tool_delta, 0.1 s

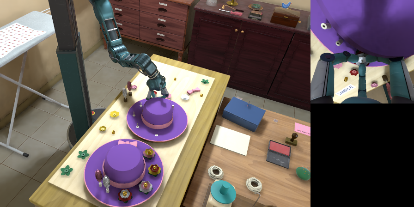R 48 948 1063, 0 100 0, -99 0 13, 20, tips 0 -19 136, 16 9 137, -16 9 137. Base. Camera 1001, 4 68 74, 100 -5 0

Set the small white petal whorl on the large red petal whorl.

R500500485500500500501t500500500i500500500m500500500
